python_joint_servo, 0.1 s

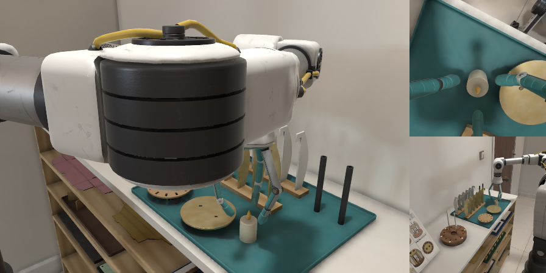R joints 103 72 -104 104 -88 85 122, 471 -348 74, 0 0 -100, 1 100 0, 55, tips 0 -34 200, 29 17 200, -29 17 200. Torso joints 340. Base. Camera 59 -779 478, 54 75 -39, 81 -58 -1
arm.servo_j([1.790, 1.248, -1.810, 1.810, -1.544, 1.485, 2.135])
arm.gripper.move(0.055)
arm.move_thumb(0.000, -0.034, 0.200)
arm.move_index(0.029, 0.017, 0.200)
arm.move_middle(-0.029, 0.017, 0.200)
torso.move(0.340)
base.move(0.000, 0.000, 0.000)

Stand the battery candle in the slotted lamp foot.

arm.servo_j([1.752, 1.248, -1.821, 1.810, -1.567, 1.439, 2.137])
arm.gripper.move(0.056)
arm.move_thumb(0.000, -0.035, 0.200)
